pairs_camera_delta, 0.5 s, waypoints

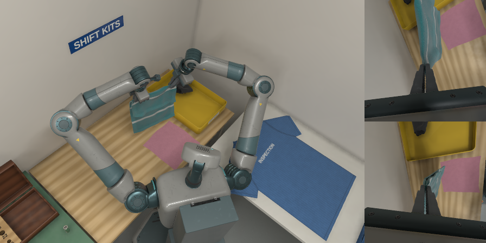R -55 -189 1454, -39 33 86, 46 88 -13, 5. L -226 -112 1372, -22 26 94, 49 86 -13, 4. Base. Camera 2253, 11 -59 -80

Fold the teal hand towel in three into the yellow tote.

R: position x=+86 y=-76 z=+69 rotation rx=+2.5 ry=-4.8 rz=-3.6 grip=-1 | L: position x=+101 y=-60 z=+60 rotation rx=+2.7 ry=-5.4 rz=-3.7 grip=-4 | base forward=+0 left=+0 turn_left=+0.0
